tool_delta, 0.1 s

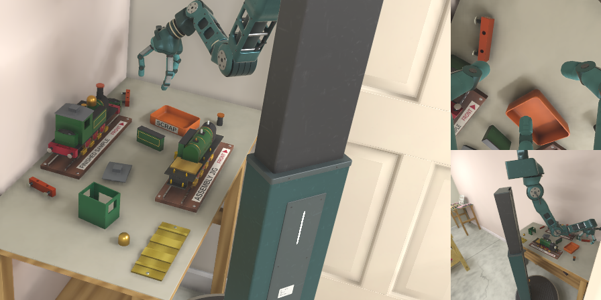R -92 915 1868, -14 99 -5, 98 13 -15, 92, tips 0 -55 153, 47 27 152, -47 27 152. Base. Camera 1013, 7 52 85, 99 -12 0

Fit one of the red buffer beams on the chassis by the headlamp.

R496452518512499482501t500500500i500501500m500501500 B500500500
